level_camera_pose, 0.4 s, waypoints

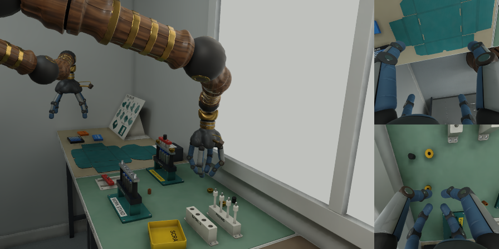R 87 421 1119, -1 100 0, -93 -1 36, 38, tips 0 -29 179, 29 0 179, 0 28 179, -29 0 179. L -610 280 1529, 0 100 0, 88 0 -48, 195, tips 0 110 179, 110 0 179, 0 -110 179, -110 0 179. Camera 520, 1 20 98, 100 -4 0
R522605530499600500407499536038t500500500i500500500m500500500r500500500 L348570632500600500588500452195t500500500i500500500m500500500r500500500

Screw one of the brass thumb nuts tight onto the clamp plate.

R529618533500600500405500530038
